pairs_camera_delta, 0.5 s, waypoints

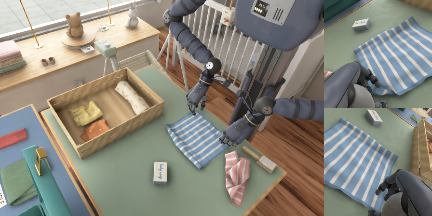R 171 13 1067, 14 69 71, -81 49 -32, 18, tips 15 24 124, 15 70 125, 6 44 74, -10 40 66, -21 39 59. L 277 129 966, -4 49 87, 82 -48 31, 16, tips 15 -25 124, 16 -69 125, 6 -44 74, -10 -40 66, -22 -40 59. Base. Camera 1604, 3 -69 -72

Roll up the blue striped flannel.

R: position x=+9 y=-13 z=-6 grip=+4 thumb thumb_x=+0 thumb_y=-3 thumb_z=+0 index index_x=+0 index_y=+2 index_z=+0 middle middle_x=+0 middle_y=+0 middle_z=+0 ring ring_x=+0 ring_y=+0 ring_z=+0 little little_x=+0 little_y=+0 little_z=+0 | L: position x=+9 y=-16 z=-7 grip=+5 thumb thumb_x=+0 thumb_y=+4 thumb_z=+0 index index_x=+0 index_y=-4 index_z=+0 middle middle_x=+0 middle_y=+0 middle_z=+0 ring ring_x=+0 ring_y=+0 ring_z=-1 little little_x=+1 little_y=+1 little_z=+1 | base forward=+0 left=+0 turn_left=+0.0
